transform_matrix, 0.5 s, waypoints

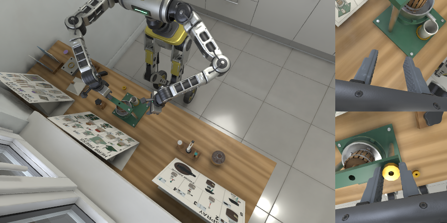R 536 -29 183, 0 0 -100, -11 -99 0, 27. L 484 214 152, 29 -49 -82, -87 -50 0, 44. Base. Camera 699 616 1128, -24 -29 -93, -51 85 -13
right matrix: 0.993 -0.114 0.001 0.536 -0.114 -0.993 -0.001 -0.029 0.001 0.001 -1.000 0.183; gripper: 0.027
left matrix: 0.406 -0.867 0.287 0.484 -0.713 -0.497 -0.494 0.214 0.571 -0.005 -0.821 0.152; gripper: 0.044
base: 0.000 0.000 0.000

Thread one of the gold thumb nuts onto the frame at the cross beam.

right matrix: 0.341 -0.940 0.000 0.535 -0.940 -0.341 -0.001 -0.028 0.001 0.001 -1.000 0.182; gripper: 0.019
left matrix: 0.406 -0.867 0.287 0.484 -0.713 -0.498 -0.494 0.213 0.571 -0.004 -0.821 0.152
